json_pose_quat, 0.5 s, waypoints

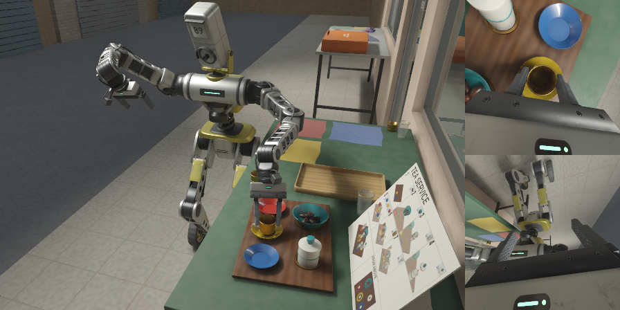R 369 -217 265, -57 17 -81, -10 -98 -14, 110. L 685 392 60, 48 13 -86, 26 -97 0, 54. Base. Camera 1588 563 755, -85 -27 -45, -30 95 0
{"right": {"position": [0.369, -0.217, 0.265], "rotation": [0.083, -0.950, 0.025, 0.300], "gripper": 0.110}, "left": {"position": [0.685, 0.392, 0.060], "rotation": [0.036, -0.957, -0.127, -0.258], "gripper": 0.054}, "base": [0.000, 0.000, 0.000]}

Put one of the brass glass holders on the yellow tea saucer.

{"left": {"position": [0.684, 0.391, 0.055], "gripper": 0.050}}
